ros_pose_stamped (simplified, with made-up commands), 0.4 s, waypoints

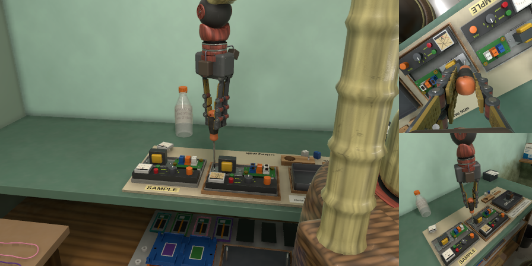R 585 169 1059, 0 -1 -100, 78 62 0, 26. Base. Camera -277 392 1375, 91 -19 -37, -21 -98 -1
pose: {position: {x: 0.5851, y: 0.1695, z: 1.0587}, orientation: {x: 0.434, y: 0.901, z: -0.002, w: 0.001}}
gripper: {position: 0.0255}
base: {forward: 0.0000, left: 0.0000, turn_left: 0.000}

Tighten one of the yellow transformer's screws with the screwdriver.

pose: {position: {x: 0.5848, y: 0.1702, z: 1.0509}, orientation: {x: 0.195, y: 0.981, z: -0.003, w: -0.001}}
gripper: {position: 0.0164}
base: {forward: 0.0001, left: 0.0001, turn_left: 0.000}
